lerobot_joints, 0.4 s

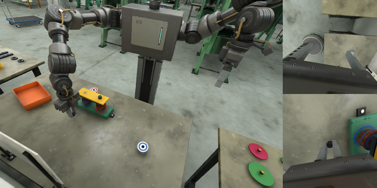R joints 98 18 -127 71 -60 18 62, 624 -239 42, 0 0 -100, -99 11 1, 18. L joints 152 45 -139 112 -77 37 -142, 440 390 338, 0 0 -100, 96 -28 0, 110. Torso joints 706. Base. Camera 984 186 612, -74 -16 -65, -29 95 10
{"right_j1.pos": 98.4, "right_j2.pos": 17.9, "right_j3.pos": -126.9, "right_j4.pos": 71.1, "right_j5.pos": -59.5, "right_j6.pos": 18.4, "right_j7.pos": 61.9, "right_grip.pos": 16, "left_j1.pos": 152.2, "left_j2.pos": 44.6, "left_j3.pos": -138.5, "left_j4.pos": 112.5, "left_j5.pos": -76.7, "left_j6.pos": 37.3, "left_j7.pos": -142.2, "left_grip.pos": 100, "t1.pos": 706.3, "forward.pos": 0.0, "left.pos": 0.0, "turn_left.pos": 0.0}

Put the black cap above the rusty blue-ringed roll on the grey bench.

{"right_j1.pos": 93.6, "right_j2.pos": 17.6, "right_j3.pos": -124.3, "right_j4.pos": 67.3, "right_j5.pos": -60.0, "right_j6.pos": 15.4, "right_j7.pos": 59.2, "right_grip.pos": 0, "left_j1.pos": 152.0, "left_j2.pos": 44.7, "left_j3.pos": -138.5, "left_j4.pos": 112.6, "left_j5.pos": -76.5, "left_j6.pos": 37.1, "left_j7.pos": -142.0, "left_grip.pos": 100, "t1.pos": 708.3, "forward.pos": 0.0, "left.pos": 0.0, "turn_left.pos": 0.0}
